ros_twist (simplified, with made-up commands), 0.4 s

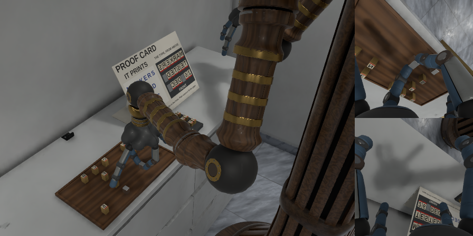R 568 -349 1122, 0 0 -100, 0 100 0, 195, tips 0 -110 179, 109 0 179, 0 109 179, -109 0 179. L 391 366 971, 0 5 -100, -98 -20 -1, 17, tips 0 18 179, 137 0 164, 0 -18 179, -139 0 163. Camera -300 833 1826, 58 -53 -62, -67 -74 1

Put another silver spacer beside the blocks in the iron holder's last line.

right_twist: {linear: {x: 0.001, y: -0.001, z: -0.001}, angular: {x: 0.00, y: 0.00, z: 0.00}}
right_gripper: {position: 0.195}
right_thumb: {thumb_x: 0.000, thumb_y: 0.000, thumb_z: 0.000}
right_index: {index_x: 0.000, index_y: 0.000, index_z: 0.000}
right_middle: {middle_x: 0.000, middle_y: 0.000, middle_z: 0.000}
right_ring: {ring_x: 0.000, ring_y: 0.000, ring_z: 0.000}
left_twist: {linear: {x: 0.060, y: -0.220, z: 0.001}, angular: {x: 0.00, y: 0.00, z: 0.00}}
left_gripper: {position: 0.002}
left_thumb: {thumb_x: 0.000, thumb_y: 0.000, thumb_z: 0.000}
left_index: {index_x: 0.000, index_y: 0.000, index_z: 0.000}
left_middle: {middle_x: 0.000, middle_y: 0.000, middle_z: 0.000}
left_ring: {ring_x: 0.000, ring_y: 0.000, ring_z: 0.000}
